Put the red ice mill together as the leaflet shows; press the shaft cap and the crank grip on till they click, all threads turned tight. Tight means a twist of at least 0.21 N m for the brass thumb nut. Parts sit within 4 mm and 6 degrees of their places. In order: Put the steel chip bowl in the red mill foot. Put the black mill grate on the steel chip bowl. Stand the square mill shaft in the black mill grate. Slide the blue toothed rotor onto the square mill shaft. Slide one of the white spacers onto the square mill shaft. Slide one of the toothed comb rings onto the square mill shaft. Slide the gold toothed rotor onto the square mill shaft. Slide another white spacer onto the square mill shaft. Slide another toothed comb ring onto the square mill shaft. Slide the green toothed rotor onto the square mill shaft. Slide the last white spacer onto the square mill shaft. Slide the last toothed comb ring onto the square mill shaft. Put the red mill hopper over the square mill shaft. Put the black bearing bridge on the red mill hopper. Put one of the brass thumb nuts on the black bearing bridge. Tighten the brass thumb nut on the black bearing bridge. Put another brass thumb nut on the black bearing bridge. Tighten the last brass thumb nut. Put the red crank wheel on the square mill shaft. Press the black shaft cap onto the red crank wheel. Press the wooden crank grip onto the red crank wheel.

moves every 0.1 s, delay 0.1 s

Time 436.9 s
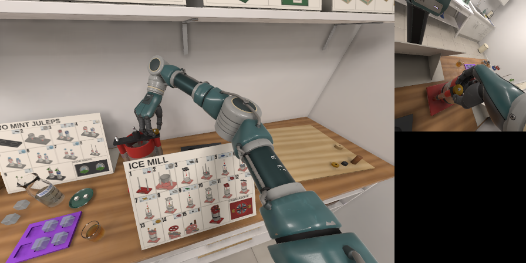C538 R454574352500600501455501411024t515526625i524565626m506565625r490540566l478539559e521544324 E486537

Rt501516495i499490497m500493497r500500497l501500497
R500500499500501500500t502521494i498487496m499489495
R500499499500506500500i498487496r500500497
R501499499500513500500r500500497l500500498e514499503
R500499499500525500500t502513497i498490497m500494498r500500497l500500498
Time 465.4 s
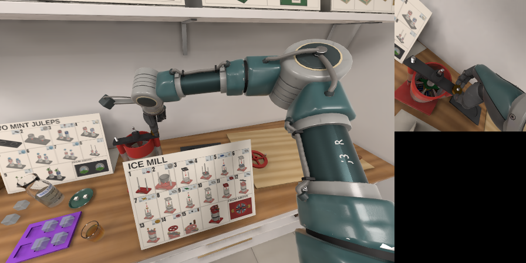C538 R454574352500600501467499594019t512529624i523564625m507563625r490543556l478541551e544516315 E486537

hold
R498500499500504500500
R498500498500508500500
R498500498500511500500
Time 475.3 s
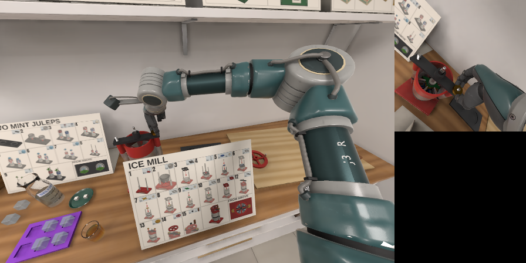C538 R454574352500600501458499591019t509529623i524562625m509564625r490542556l478542551e547518315 E486537

R499500498501508500500
Rt519536483m496480490
R500500499500501500500
Rt521536483
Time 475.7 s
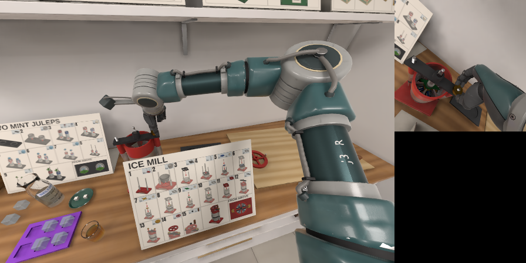C538 R454574352500600502466498594019t508529623i524562625m507564625r490543556l478542551e544516315 E486537

hold
Ri496480492m500486493
hold
R497500498500504500500
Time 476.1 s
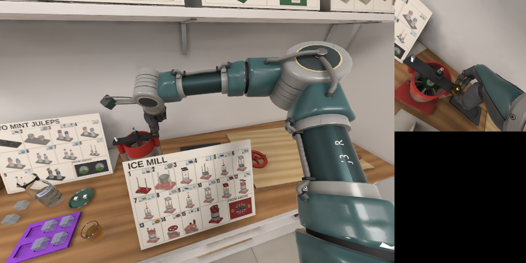C538 R455574352500600501466499594017t511530623i526564625m504560624r490543556l478542551e544516315 E486537

R497500498500509500500t518535483i494479491m501488494
R496500498500510500500e489493498
R496500498500507500500
R495499498
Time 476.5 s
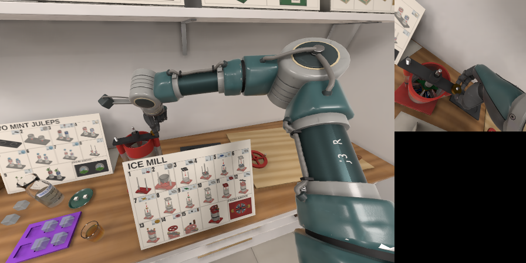C538 R455575353500600501475499597016t513530623i522565625m505557623r490543556l478542551e542515315 E486537

Ri499478492m500492497
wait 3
Rt516535483m501494497
hold
Rt509519494i500489497m500497499
Rt499500500i499500500m499500500
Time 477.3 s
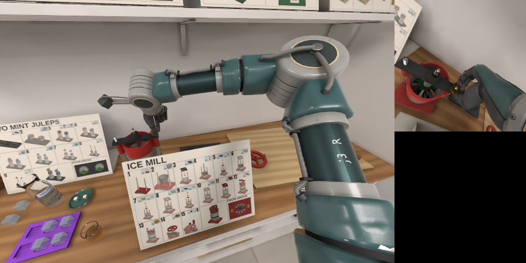C538 R455575353501600501476499597015t514530623i522565625m505556623r490543556l478542551e540515314 E486537

Rt500499500i499501500m499501500
Rt501499500i499502500m500502500
Rt503500500i500502500
Rt504500500i500503500m500501500
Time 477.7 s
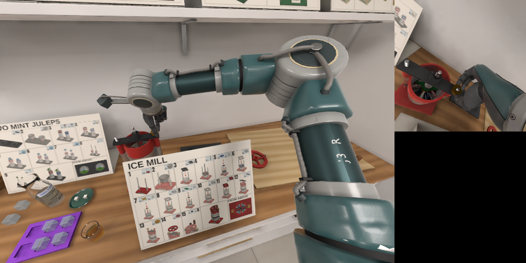C538 R454575353500600501477499597022t510526624i521566625m504559624r490543556l478542551e541514314 E486537

Rt504494500i501508500m501512500r500498503l500499503
Rt503489500i502512500m501520500r500499503
Ri502509500m502521500r500498506l501498506
Rt500496500i502503500m502509501l500499503
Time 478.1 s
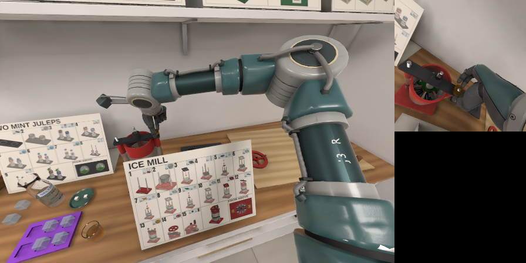C538 R454575352500600501476499597037t515520624i522575625m505570624r490542558l478541553e541514314 E486537

Ri501499500m501500501l500500503
Rm500496501r500500502l500500502
R499497498r500500502
R499491498r500500502
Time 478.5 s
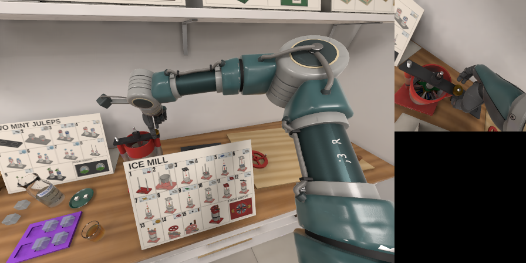C538 R454575352500600501476499597047t515516624i524578625m506579625r490541563l478540557e542514314 E486537

R499486498r500500502l501500501
R500484499
R500488499
Rl500499501
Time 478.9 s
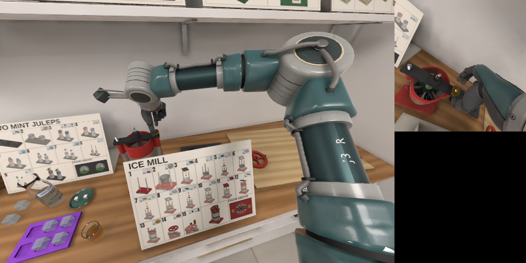C538 R454570352500600501476499597046t515516624i524577625m506577625r490541565l479540559e542513314 E486537

hold
hold
hold
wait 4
R499499499500496499500
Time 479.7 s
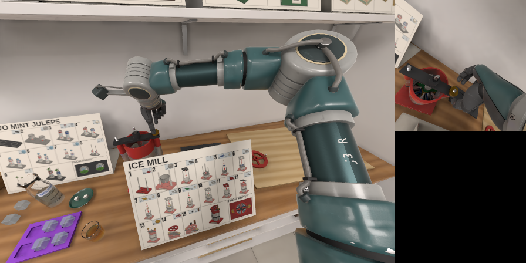C538 R454569352500600501476499597046t515516624i524577625m506577625r490541566l479539560e542513313 E486537

R499499499501492499500
R499499499501488500500
R500499498500484500500
R500500498500482500500
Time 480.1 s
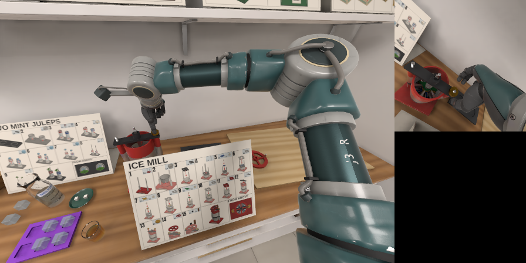C538 R454569352500600501464499593046t515516624i524577625m506577625r490541566l479539560e544514314 E486537

R499500498500481500500e513510503
R499500499500480500500
R499499499500480500500
R500500499500480500500
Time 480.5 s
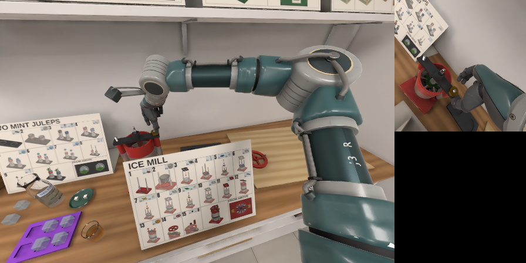C538 R454569352501600501440499580046t515516624i524577625m506577625r490541566l479539560e549518315 E486537

R499499498500480500500
R499500498500481500500
R499499498500481500500e506512504
R499500499500480500500
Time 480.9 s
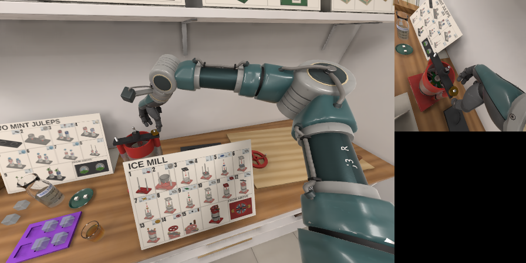C538 R454569352501600501420500560046t515516624i524577625m506577625r490541566l479539560e553524317 E486537

R500500499500480500500
R500500498500480500500
R500499498500481500500
R499500498500480500500
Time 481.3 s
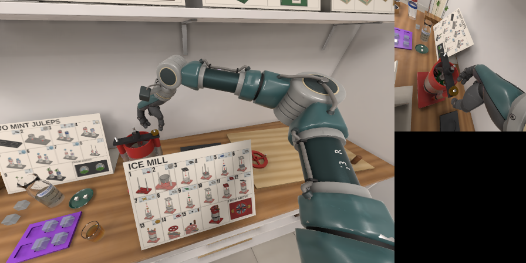C538 R454569352500600502406500535046t515516624i524577625m506577625r490541566l479539560e554529319 E486537

R499500498500480500500e495512505
R499500499500480500500
R499500499500480500500
R500501498500480500500
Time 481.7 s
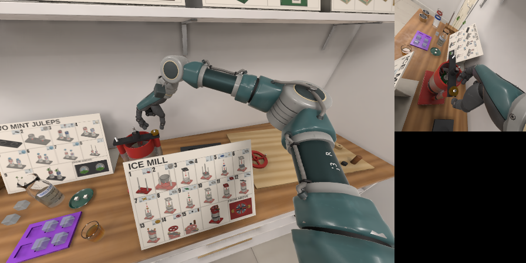C538 R454569352500600502400500508046t515516624i524577625m506577625r490541566l479539560e552534321 E486537

R500500498500481500500
R499499498500481500500
R499500498500480500500
R499500498500480500500e484504503
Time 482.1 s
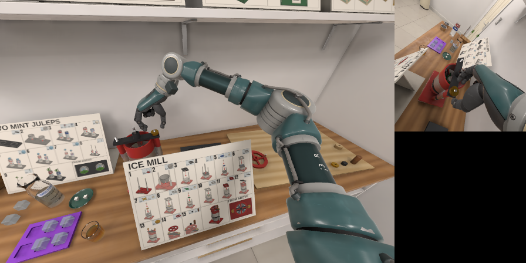C538 R454569352500600502402500480046t515516624i524577625m506577625r490541566l479539560e548539323 E486537

R500501499500480500500
R500500499500481500500
R500500498500482500500
R499500498500485499500
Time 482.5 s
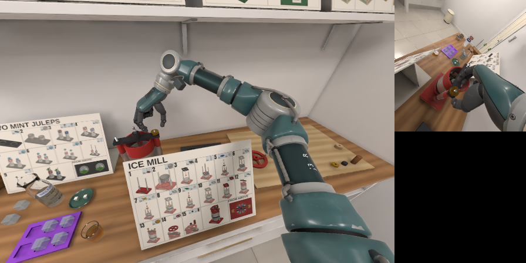C538 R454569352499600501411500454046t515516624i524577625m506577625r490541566l479539560e542541324 E486537

R499500498500489499500
R499500498500494500500
R500500498500498500500
hold
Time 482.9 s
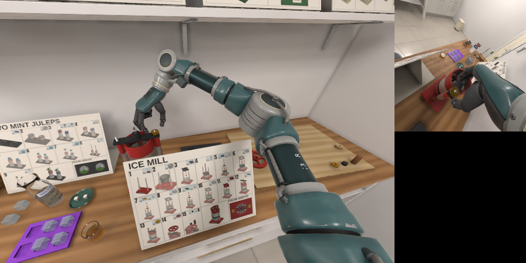C538 R454569351499600501418500442046t515516624i524577625m506577625r490541566l479539560e537542324 E486537

hold
R499499499
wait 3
R499505499
R498511500
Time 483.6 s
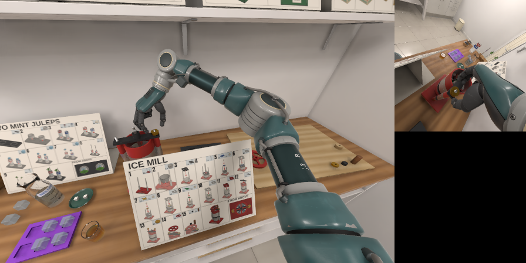C538 R455569352500600501418500442046t515516624i524577625m506577625r490541566l479539560e537542324 E486537

R498514501500500499500
R498513500
R499508499
R500503499
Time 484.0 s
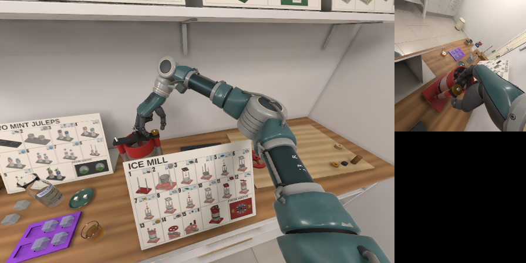C538 R454574352501600501418501442046t515516624i524577625m506577625r490541566l479539560e536544325 E486537

hold
Rt500502500i500497500m500497500
Rt500504500i500495500m500495500
Ri500495500m500495500
Rt500504500i500495500m500495500
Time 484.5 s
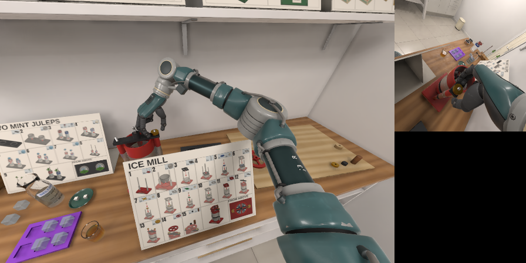C538 R454575352500600501418501442042t515518624i524575625m506575625r490541566l479539560e537545325 E486537

Rt500503500i500495500m500495500
Rt500503500i500495500m500495500
Rt500503500i500495500m500495500
Rt500503500i500495500m500495500
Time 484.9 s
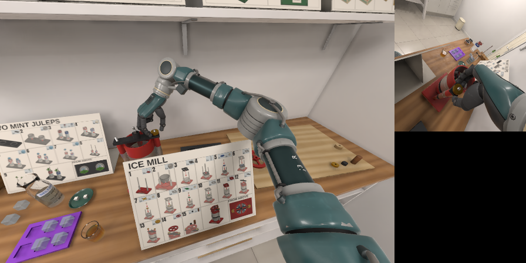C538 R454575352500600501418501442032t515522624i524568625m506568625r490541566l479539560e537545325 E486537

Rt500504500i500497500m500495500
Ri500500499m501500500
Rt500504500m500501499
R500500499t499500500i500498499m500498499
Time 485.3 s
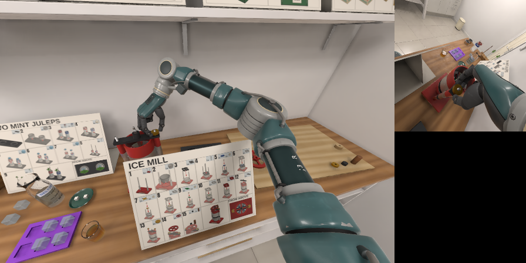C538 R454575352500600501418501442025t515525624i524566626m506565626r490541566l479539560e537545325 E486537

Rt500507498i499493499m500493498r500500499l500501499
Rt501515496i499489498m500489497r500500497l501500497
Rt502520494i498488497m499488496l501501497
Rr500500497
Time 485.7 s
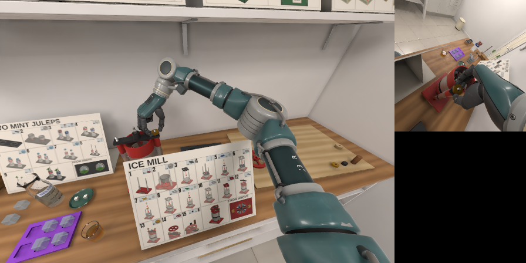C538 R454575352500600501418501442022t515527624i524565625m507564625r490541564l479539558e537545325 E486537

Ri498489497r500500497l501500498
Rl500500498
Rr500500497l500500498
Rl500500498
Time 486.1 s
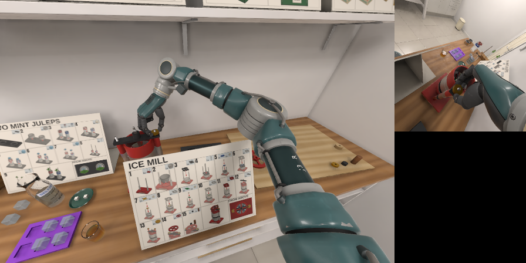C538 R454575352500600501418501442021t514528624i524564625m506563625r490541561l479540555e537545325 E486537

Rr500501497l500501498
hold
hold
Rr499501498l500501498
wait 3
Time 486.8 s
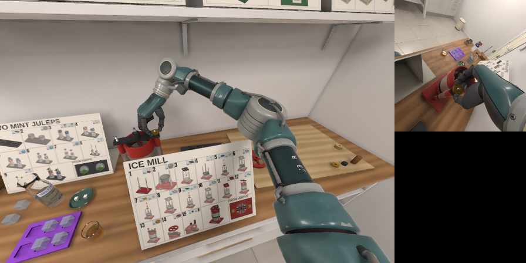C538 R454575352500600501418501442021t514528624i524564625m506563625r490542556l478541551e537545325 E486537

hold
R500500499500508500500t504523493i498486496m500487495r500501500e508496499
R500499499500516500500t505532487i497481493m500483492
R500499499500520500500t506534486m500482492
R500500499500519500500t508536485i497480492m499479490
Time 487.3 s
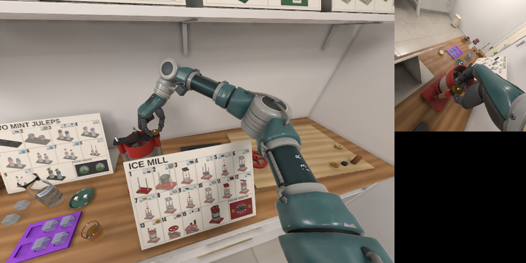C538 R454575352500600501413501451020t512528624i524563625m506564626r490543556l478541551e540543325 E486537

R500499499500513500500t510536485
Rt512536485
hold
Rt514536484
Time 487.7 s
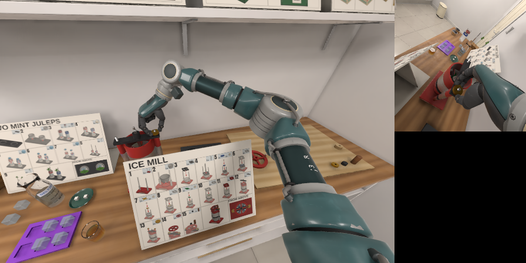C538 R454575352500600500406500467019t509528624i525561625m509564626r490543556l478541551e545543324 E486537

hold
hold
Rt514537484m496478489
R500500500501504500500
R499499501501510500500
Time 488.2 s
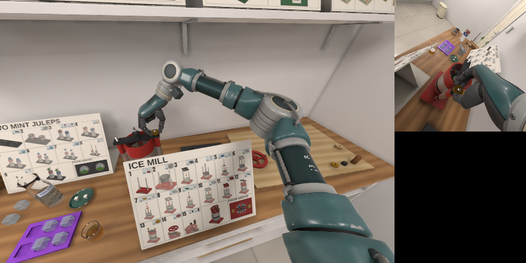C538 R454575352500600500406500467018t518529624i525561625m504564626r490543556l478541551e545543324 E486537

R499499500500515500500t505534484i495480492m504483492
R499499500500517500500
R499499499500514500500
R499500498t504533485i494477491
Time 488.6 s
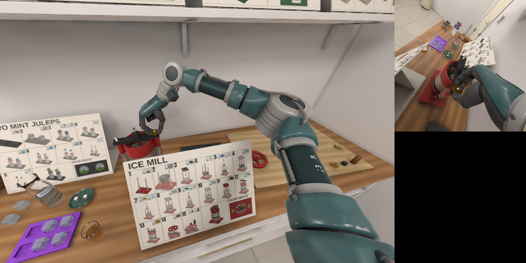C538 R454575353500600501401500485018t518530624i526564626m506562625r490543556l478541551e548542323 E486537

hold
hold
hold
hold
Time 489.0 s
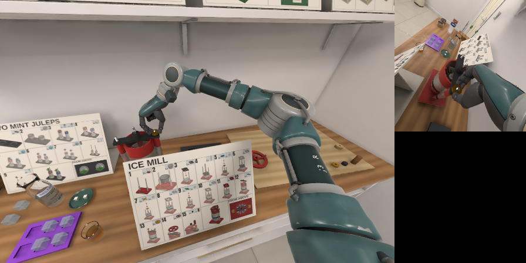C538 R454575353500600501401500489019t518529624i522565626m507561625r490543556l478541551e549541323 E486537

Rt502519494i500488496m499491496
Rt500499500i501500500m500499500
Ri500501500m500501500
Rt500499500i499501500m500501500
Rt500499500i499502500m500502500
Rt500498500i499502500m500502500
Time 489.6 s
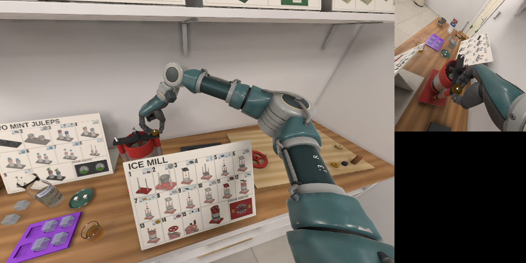C538 R454575353500600501401500489024t518526624i522567626m506563626r490543556l478541551e550541323 E486537

Rt499493500i500507499m501510499r500499502l500500502
Rt498493500i501508499m500513499r500498506l500499503
Ri501505499m500512499r500499505l501498506
Ri501501500m500503500l501498505
